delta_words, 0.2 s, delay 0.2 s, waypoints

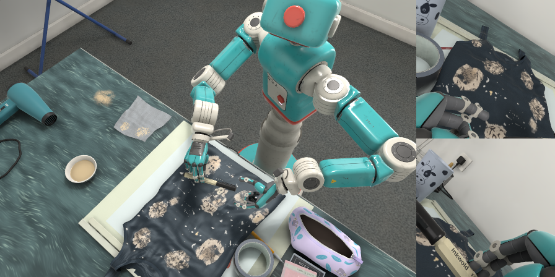R -20 710 333, 3 85 -52, -29 -49 -82, 7, tips 12 20 83, 17 38 83, 4 36 83, -6 28 37, -14 28 34. L 73 703 294, -89 25 39, 25 -46 85, 31, tips 10 -2 82, 10 -59 82, 4 -29 49, -6 -27 44, -14 -26 40. Camera 804, 0 84 54, 100 0 0

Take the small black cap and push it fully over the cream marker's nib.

R left 4 up 1 away 9 tipaway 8 cw 4 tipright 7 close 7t501518493i498490496m499491495r500500500l500498500 L left 7 up 6 tipnear 15 cw 7 tipleft 3 close 1t500500500i500500500m499500500r500500500l500500499
